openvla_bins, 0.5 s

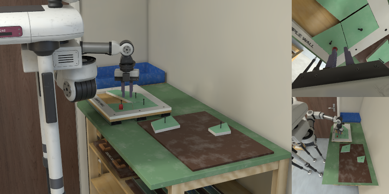R -88 -12 2033, 0 95 32, 100 2 -5, 24. Base. Camera 729, -1 -95 -31

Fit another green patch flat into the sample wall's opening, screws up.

199 144 71 127 112 121 55 128 128 128
